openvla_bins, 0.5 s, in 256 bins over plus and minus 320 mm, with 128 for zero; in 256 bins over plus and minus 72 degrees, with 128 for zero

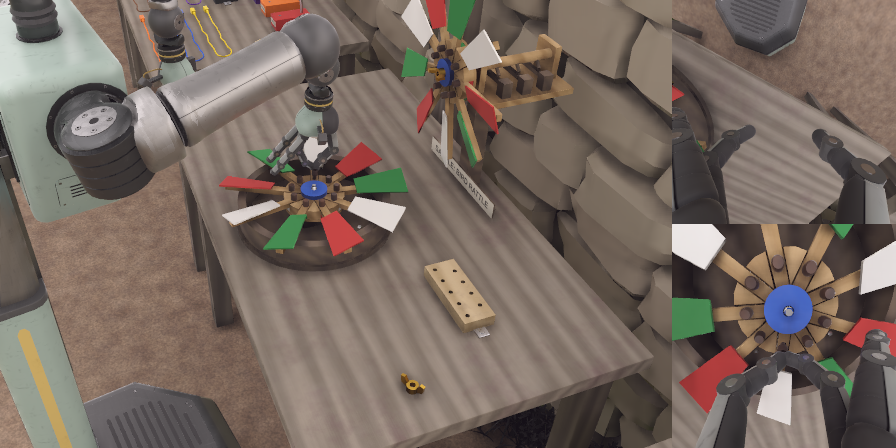R -47 -134 1637, -7 78 62, -98 8 -21, 0, tips 0 -5 143, 23 93 138, 0 5 145, -23 94 136. L -358 -251 1735, 3 80 59, -70 -40 59, 65, tips 0 42 145, 23 -103 129, 0 -41 146, -23 -102 129. Base. Camera 1049, 1 -77 -63

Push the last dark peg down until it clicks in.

127 136 135 128 128 128 0 128 128 128 128 126 129 128 128 128 128 126 129 128 128 128 128 128 128 133 128 128 128 128 128 128 128 128 128 128 128 128 128 128 128
